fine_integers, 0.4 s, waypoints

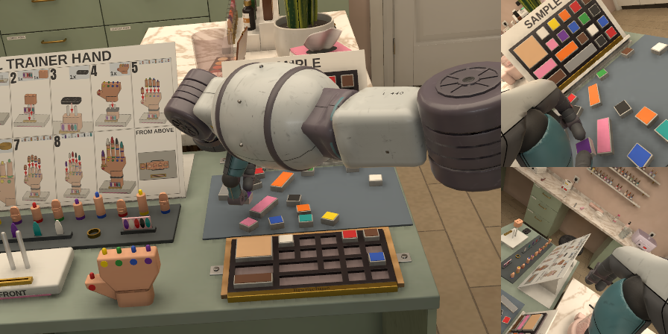R 647 -251 465, 0 0 -100, 100 0 0, 119, tips 21 -14 152, 30 130 154, 6 130 155. L 766 24 4, 0 1 -100, 23 97 1, 8, tips 24 -37 134, 26 -76 136, 9 -55 83. Camera 718 1156 628, 2 -89 -45, -100 2 -10
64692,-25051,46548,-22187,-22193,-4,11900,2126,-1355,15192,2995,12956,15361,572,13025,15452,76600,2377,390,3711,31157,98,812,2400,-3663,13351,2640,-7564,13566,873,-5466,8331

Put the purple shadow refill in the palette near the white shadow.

64668,-24969,46595,-22198,-22203,10,11900,2124,-1353,15192,2996,12954,15362,572,13023,15453,71725,9960,526,1914,31421,29,0,2417,-3949,13243,2634,-7248,13436,873,-5480,8289
